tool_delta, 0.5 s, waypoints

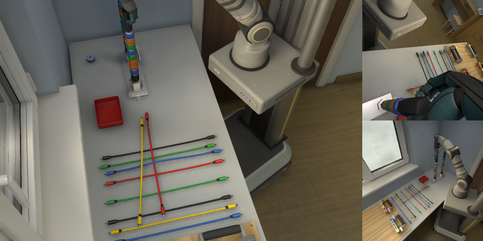R -184 950 1087, -22 94 26, 59 34 -73, 27, tips 12 19 104, 20 59 105, 6 59 105. Base. Camera 1344, 0 82 57, 100 0 0

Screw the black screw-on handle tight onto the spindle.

R498499500500542616483t502522493i499488497m499487496 B500500500
